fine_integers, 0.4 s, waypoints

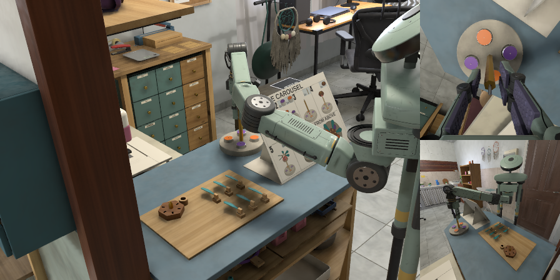R 707 -397 149, 0 0 -100, 3 100 0, 30. Base. Camera 271 1162 883, 31 -83 -46, -95 -31 -7
70734,-39700,14902,-448,-31407,-5,3009,0,0,0

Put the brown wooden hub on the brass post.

70695,-39695,15291,12863,-28657,-3,3013,-3,18,-1
